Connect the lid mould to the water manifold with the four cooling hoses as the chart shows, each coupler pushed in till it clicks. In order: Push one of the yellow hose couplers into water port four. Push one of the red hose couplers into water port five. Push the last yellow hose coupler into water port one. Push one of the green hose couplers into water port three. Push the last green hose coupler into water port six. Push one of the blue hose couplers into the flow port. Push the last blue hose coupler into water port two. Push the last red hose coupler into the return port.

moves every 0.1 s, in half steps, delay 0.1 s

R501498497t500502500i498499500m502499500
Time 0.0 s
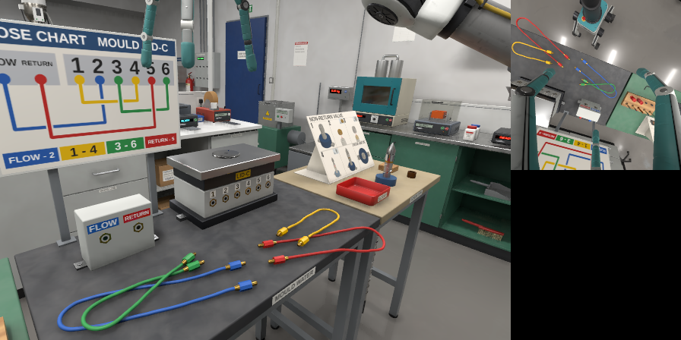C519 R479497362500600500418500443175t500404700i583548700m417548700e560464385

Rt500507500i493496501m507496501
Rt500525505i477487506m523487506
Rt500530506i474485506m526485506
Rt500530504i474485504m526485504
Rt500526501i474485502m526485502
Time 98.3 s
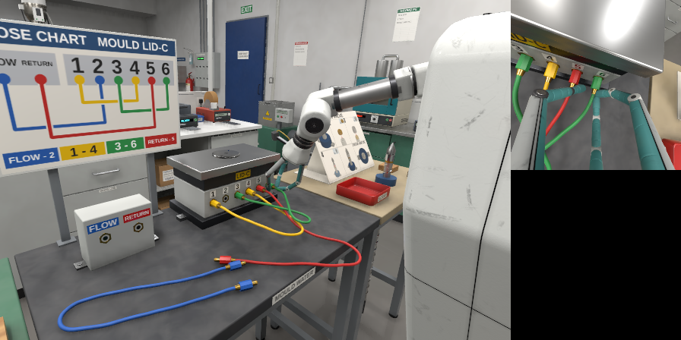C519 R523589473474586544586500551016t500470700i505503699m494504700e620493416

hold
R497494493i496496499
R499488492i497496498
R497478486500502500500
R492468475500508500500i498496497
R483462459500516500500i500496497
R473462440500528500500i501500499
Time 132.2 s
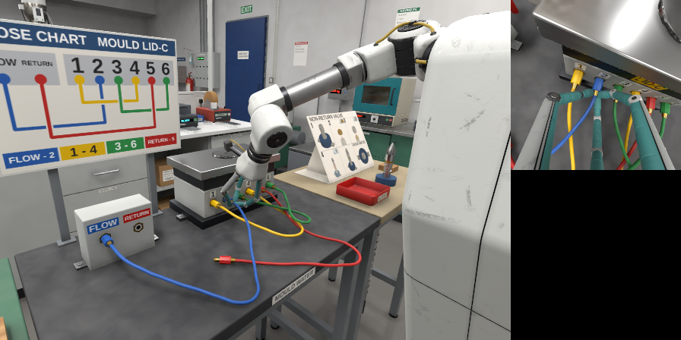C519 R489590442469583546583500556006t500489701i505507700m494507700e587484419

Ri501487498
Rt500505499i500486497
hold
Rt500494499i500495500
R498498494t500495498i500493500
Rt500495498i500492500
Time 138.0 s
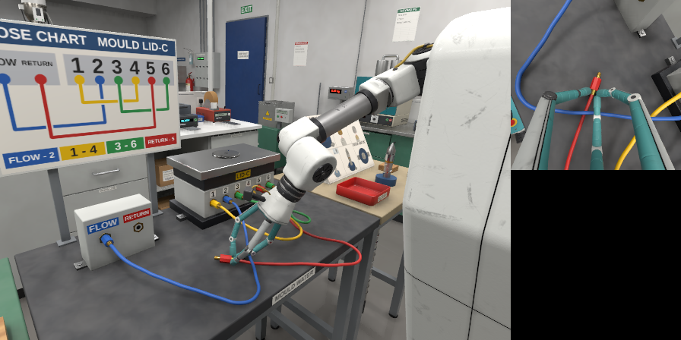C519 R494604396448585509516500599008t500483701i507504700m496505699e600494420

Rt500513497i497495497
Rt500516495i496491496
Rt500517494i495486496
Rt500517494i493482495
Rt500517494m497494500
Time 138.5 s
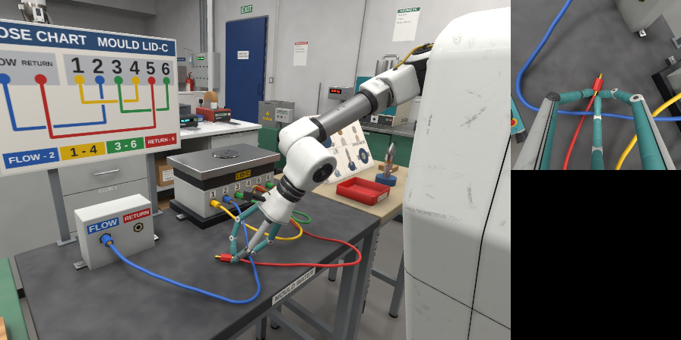C519 R494604396448585509516500599007t500488701i507508700m496507699e600494420

hold
hold
R499496498
R499488498
R499472498
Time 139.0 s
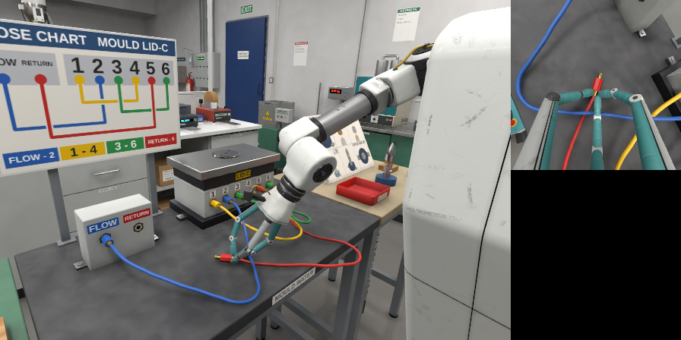C519 R494604396448585509516500599007t500488701i507508700m496506699e600494420

R498456496
R498438496
R498430496e519454488
R498436496e521458489
R498450496
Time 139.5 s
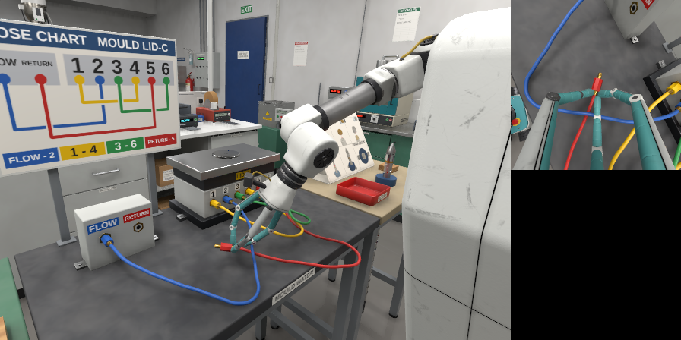C519 R494596396448585509517500599007t500488701i507508700m496506700e602488419

R498470496
hold
hold
hold
hold
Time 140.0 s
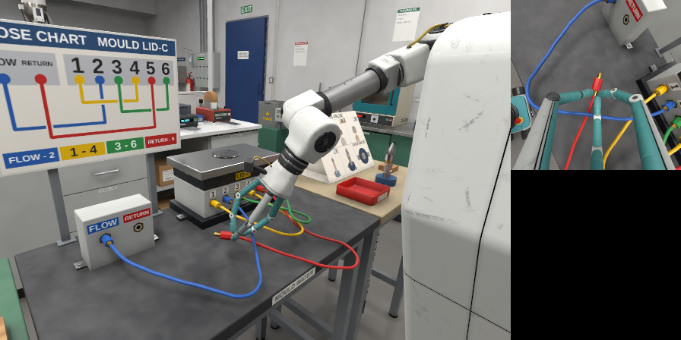C519 R494588396448585509517500599007t500488701i507508700m496506700e604484418

R489498494501506497500t500508498m499497500
R475498491501514497500t500512496
R451496486500526496500t500516495
R430496481501538493500t500517494
R403496475501552491500t500517494e341494497
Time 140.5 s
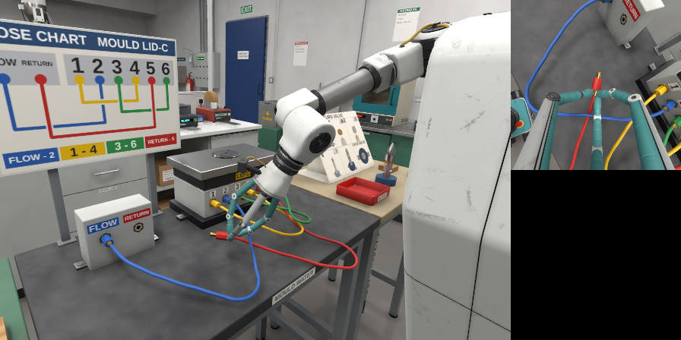C519 R490589396450586512523500597005t500489701i505505699m496507700e598484419

R382496471500562489500e309500482
R370496467498568490500e299504464
R367496466496570491500e308512449
R374496472496566491500
R383494479495558493500
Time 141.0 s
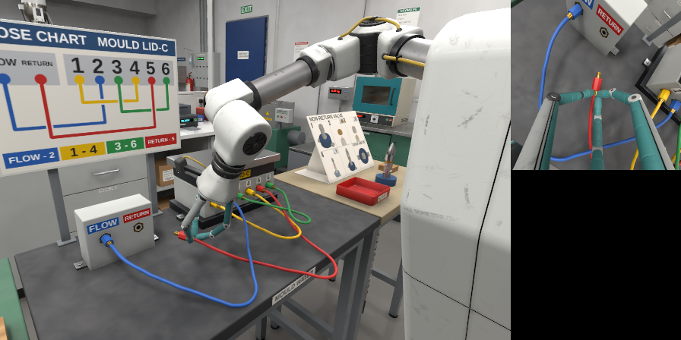C519 R468588392466589529562498579005t500489701i506505700m496507700e559484413

R404496488496546495500
R426496494497534497500
R452496500499520498500
R471496503500510500500
hold
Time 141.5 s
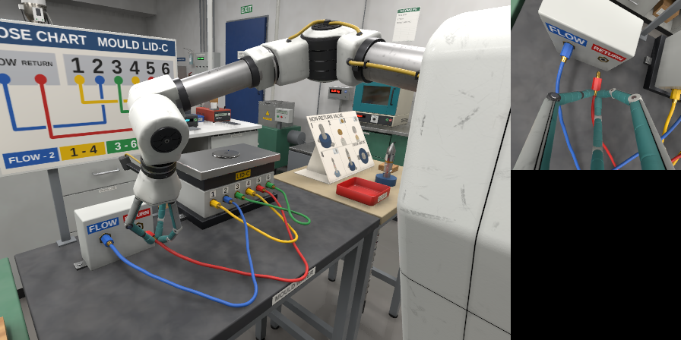C519 R449588389481592535584496554005t500490701i506505700m496508700e536489403

R496498502
R500498500501500502500
R499498498
hold
hold
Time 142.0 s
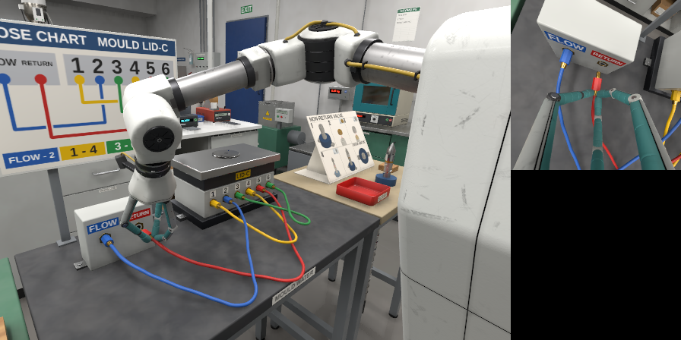C519 R448588390481591536585497553005t500490701i506505700m496508700e535489402

R496498500499504498500
R490498502498510496500
R483496507498516494500
R480496508498520494500
R480496510498516494500
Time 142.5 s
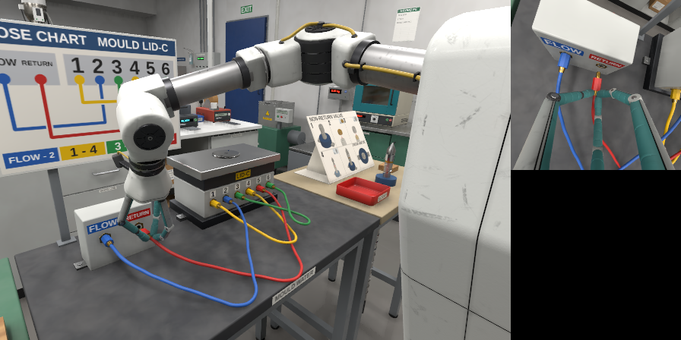C519 R446588391484592536587496549005t500490701i506505700m496508700e533490401

R482498509500510496500
R487496510
R489496509
R490496508501502502500
R492498506
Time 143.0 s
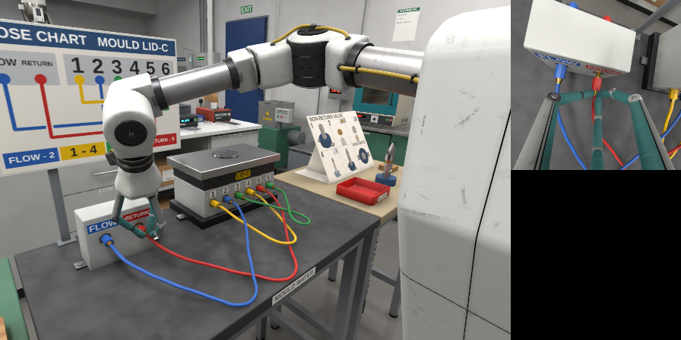C519 R443588394490593537590493543005t500490701i506505700m496508700e529492398

hold
hold
hold
R497498503507500506500t500506498
R497500503513500510500t500509497
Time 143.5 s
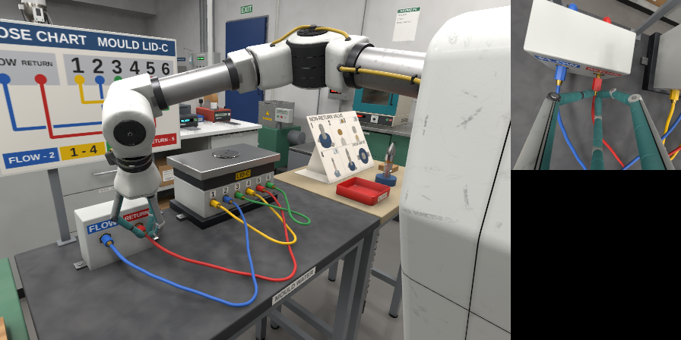C519 R443588394490593536591494542005t500490701i505506700m496508700e529492398

R495500504517500515500t500512496
R494498507517500515500t500516494
R491496510512500512500t500517493
R488494518
R486494523
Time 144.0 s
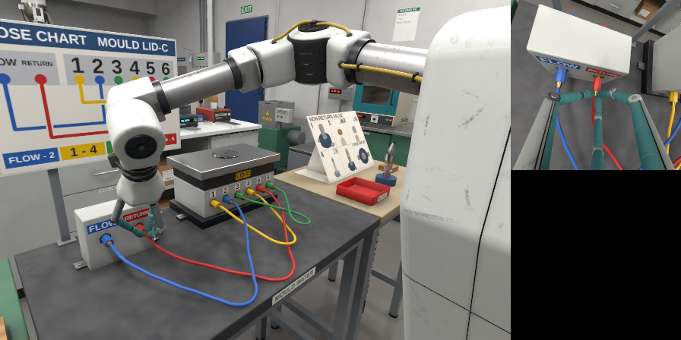C519 R442588395482588544591498542004t500492699i505506700m496509700e529490398

R483494527
R482494529
R483496527t500510497i497485496
R488500522t500509497i497484496
hold
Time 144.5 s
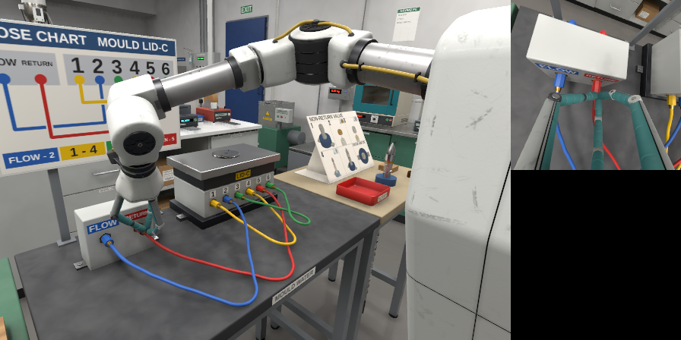C519 R441587397482588544591498542001t500498696i502506699m493511701e529490398

R492502516
R494504511
R500504504t500505498
R505506496
R506506493
R507506491t500507498
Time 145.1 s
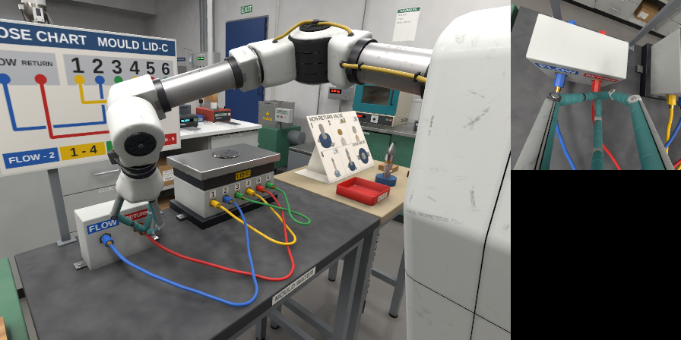C519 R441587397481587545591498542001t500497696i503505698m493510701e529490398

R504504490
hold
hold
hold
R502502495t500489501i501501501
hold
